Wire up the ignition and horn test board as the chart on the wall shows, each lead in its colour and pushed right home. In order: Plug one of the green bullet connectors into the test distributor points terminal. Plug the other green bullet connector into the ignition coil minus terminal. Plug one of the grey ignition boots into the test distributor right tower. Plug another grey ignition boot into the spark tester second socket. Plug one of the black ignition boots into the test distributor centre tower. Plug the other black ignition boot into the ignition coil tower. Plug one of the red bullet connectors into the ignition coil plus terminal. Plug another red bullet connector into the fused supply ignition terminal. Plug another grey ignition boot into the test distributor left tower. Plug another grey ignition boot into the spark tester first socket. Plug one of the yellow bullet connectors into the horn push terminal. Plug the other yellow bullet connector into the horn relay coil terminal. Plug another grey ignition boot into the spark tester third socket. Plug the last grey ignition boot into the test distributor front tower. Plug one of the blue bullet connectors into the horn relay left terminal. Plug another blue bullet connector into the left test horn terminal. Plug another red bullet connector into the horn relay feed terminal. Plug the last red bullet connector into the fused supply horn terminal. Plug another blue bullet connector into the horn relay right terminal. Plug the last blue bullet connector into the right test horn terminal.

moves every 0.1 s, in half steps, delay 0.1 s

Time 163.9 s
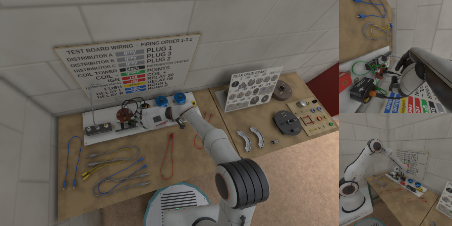C564 R481704345449563558423495437009t524545655i525589656m509562605r486557594l470556584e554598252

R532522472507476481500
R535526469510462470500
R536524473512456463500r499500500
R537524477511456459500
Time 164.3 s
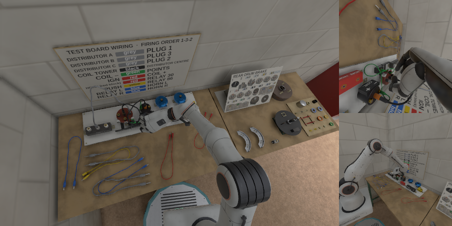C564 R488710339447567552439512422009t524545655i525589656m509562605r486557594l470556584e555598252

R537522477509456458500
R537522477507456459500
R535520477507456460500
R533520478507454459500
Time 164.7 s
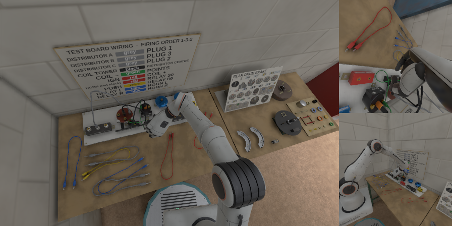C564 R496715334453578541474532409009t524545655i525589656m509562605r486557594l470556584e552598252

R533520478505456459500
R534522480505456459500
R534522482507456459500
R532520482507456459500
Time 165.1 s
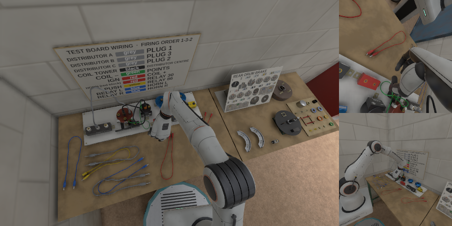C564 R505721329464588531516539409009t524545655i525589656m509562605r486557594l470556584e547600253

R530520481504454457500
R530520481502456458500
R529522484504456457500
R529522485504456457500
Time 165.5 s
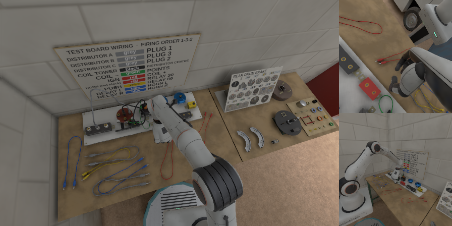C564 R512725325481595526556532423009t524545655i525589656m509562605r486557594l470556584e540601252

R527520486502456458500
R529520485502456458500
R529520484502456458500
R529520484502456458500
